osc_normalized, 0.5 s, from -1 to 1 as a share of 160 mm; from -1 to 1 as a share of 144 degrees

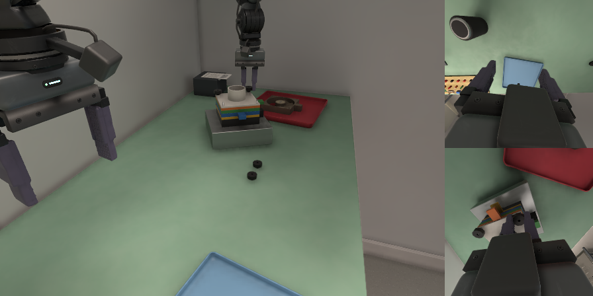R 381 -321 153, 0 0 -100, -88 -48 0, 24. L 251 390 269, 0 0 -100, 0 -100 0, 94. Base. Camera -56 527 453, 47 -73 -50, -84 -54 -2

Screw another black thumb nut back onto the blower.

[0.001, 0.000, -0.009, 0.000, 0.001, -0.367, 1.00, 0.000, 0.000, 0.000, 0.000, 0.000, 0.000, -1.00, 0.000, 0.000, 0.000]
